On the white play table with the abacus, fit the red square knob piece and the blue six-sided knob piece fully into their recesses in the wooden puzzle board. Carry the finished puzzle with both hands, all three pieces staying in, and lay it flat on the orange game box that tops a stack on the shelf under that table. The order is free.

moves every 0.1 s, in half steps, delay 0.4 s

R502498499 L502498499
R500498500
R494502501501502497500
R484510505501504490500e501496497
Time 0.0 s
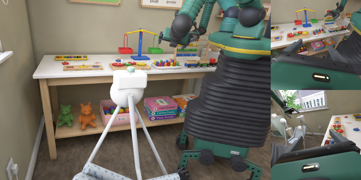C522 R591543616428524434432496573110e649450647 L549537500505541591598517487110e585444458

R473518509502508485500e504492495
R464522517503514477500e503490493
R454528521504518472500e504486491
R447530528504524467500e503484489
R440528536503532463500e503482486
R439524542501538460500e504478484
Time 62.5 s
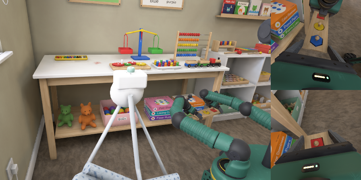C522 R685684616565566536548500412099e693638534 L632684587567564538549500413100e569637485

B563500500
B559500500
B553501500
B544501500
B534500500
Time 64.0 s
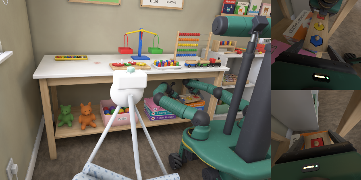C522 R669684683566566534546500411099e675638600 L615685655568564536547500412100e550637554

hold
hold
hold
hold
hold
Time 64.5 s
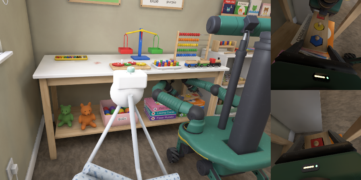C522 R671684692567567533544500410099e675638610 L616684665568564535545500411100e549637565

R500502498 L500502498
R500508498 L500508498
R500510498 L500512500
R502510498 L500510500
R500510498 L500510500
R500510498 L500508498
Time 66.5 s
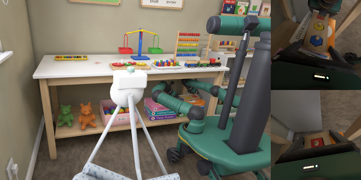C522 R670688692567567533544500410109e675640610 L616688665569564535545500411110e549639565

R503456494505500492500 L502472498
R505456490507500487500 L500480498
R507460489508500485500 L500484498
R507466491508500485500 L500488500
R505478494 L500492500
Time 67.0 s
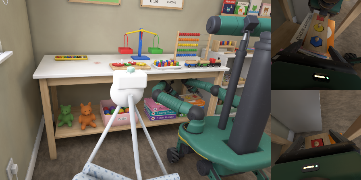C522 R670684692568566534544500410109e676638610 L616685665569564535545500411110e549637565

hold
hold
hold
hold
hold
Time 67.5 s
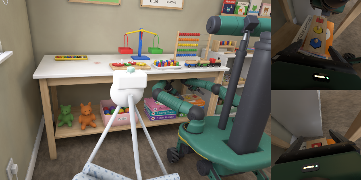C522 R671677690574556537545500411109e677636610 L616683665569564535545500411110e549636565

L502496500
R502498500 L504496500
hold
R502498498
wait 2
B499500500
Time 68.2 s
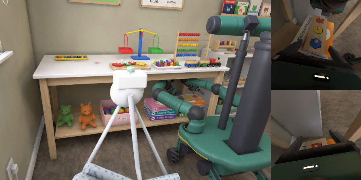C522 R672677690574556537544500410109e677636610 L616682665569564535545500411110e550636565

B491501502
B476503505
B462505508
B455505509
B456505509
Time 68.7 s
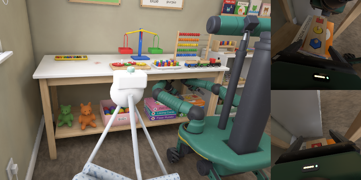C522 R672677690574556537545500410109e677636609 L616683664569564535545500411110e550636564

B464504508
B478502505
B490500502
B488500500
B475500499
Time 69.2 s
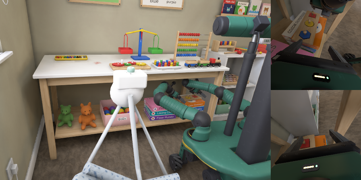C522 R670676669573556539547500412109e678636588 L615682642568564537548500412110e551636539

B462500499
L500494498 B452500500
B445500499
B440500499
B438499499
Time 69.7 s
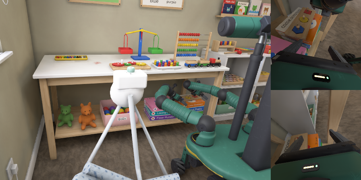C522 R672677659573556539548500412109e681636576 L617683632568564537548500412110e555636527

B440499499
B445500500
B453500500
R500498500 B464500499
B476500500
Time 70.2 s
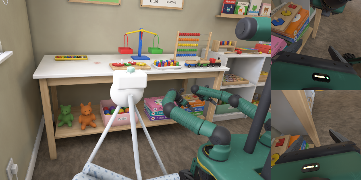C522 R682677629573556539547500412109e691636546 L627682602568564537548500412110e565636497

B489500500
hold
hold
hold
hold
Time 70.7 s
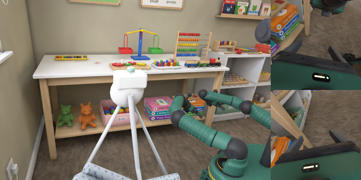C522 R688677610573556540547500412109e696637529 L634682583567564537548500412110e570636481

hold
hold
hold
hold
hold
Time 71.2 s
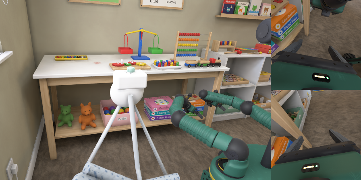C522 R688677610573556539547500412109e696636530 L634682583568564537548500412110e570636481

hold
hold
hold
hold
hold
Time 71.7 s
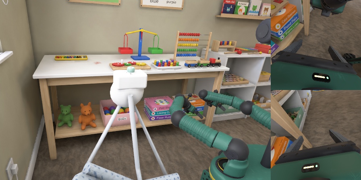C522 R688677610573556539547500412109e696636530 L634682583568564537548500412110e570636481

done
